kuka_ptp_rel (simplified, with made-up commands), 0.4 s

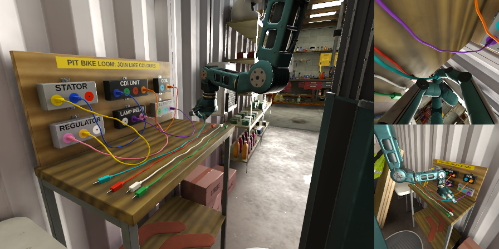R joints 44 3 97 -3 -92 21, 361 -334 56, 32 -68 -66, 28 -60 75, 20, tips 0 29 107, 10 6 151, -13 7 153. Torso joints 806. Base. Camera 203 560 267, 25 -93 -27, -97 -25 -2

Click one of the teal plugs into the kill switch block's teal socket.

PTP_REL {A1 -3.90, A2 4.47, A3 3.10, A4 2.59, A5 -7.28, A6 -17.57}
GRIP(5.7)
